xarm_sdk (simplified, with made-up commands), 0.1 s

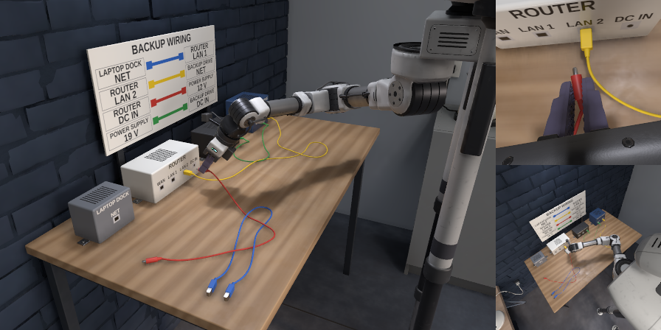R 788 98 76, 56 10 -82, 15 -99 -1, 10. Base. Camera 175 995 597, 42 -80 -43, -89 -46 -1
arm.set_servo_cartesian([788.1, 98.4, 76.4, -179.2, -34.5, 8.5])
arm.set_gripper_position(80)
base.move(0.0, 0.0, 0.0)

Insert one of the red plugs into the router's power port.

arm.set_servo_cartesian([807.5, 56.4, 65.4, -179.6, -34.6, 3.7])
arm.set_gripper_position(2)
